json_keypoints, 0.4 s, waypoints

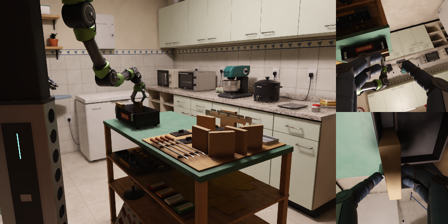R 686 -427 127, 19 15 -97, -52 86 3, 33, tips 0 -25 146, 12 25 147, -12 25 146. L 440 79 290, 53 -60 -60, 85 41 34, 33, tips 0 26 146, 12 -25 147, -12 -25 147. Base. Camera -1233 -613 440, 98 -2 -20, -2 -100 -2
{"right": {"points": [662.3, -445.2, 243.8, 699.3, -450.1, 126.7, 671.8, -404.5, 128.2], "thumb": [0.0, -25.4, 145.6], "index": [11.5, 25.0, 146.9], "middle": [-11.5, 24.9, 146.5]}, "left": {"points": [375.8, 150.4, 362.2, 462.1, 89.6, 299.3, 417.2, 67.7, 281.2], "thumb": [0.0, 25.5, 145.5], "index": [11.5, -24.7, 146.6], "middle": [-11.5, -24.7, 146.6]}, "base": [0.0, 0.0, 0.000]}

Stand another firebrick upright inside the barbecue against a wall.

{"right": {"points": [650.4, -479.8, 299.4, 688.9, -483.8, 182.7, 661.3, -437.7, 184.3], "thumb": [0.0, -25.5, 145.6], "index": [11.5, 25.1, 146.7], "middle": [-11.5, 24.6, 146.4]}, "left": {"points": [375.6, 150.0, 362.5, 461.8, 89.2, 299.5, 416.9, 67.3, 281.5], "thumb": [0.0, 25.8, 145.6], "index": [11.5, -24.5, 146.2], "middle": [-11.5, -24.5, 146.2]}, "base": [0.1, 0.1, 0.000]}
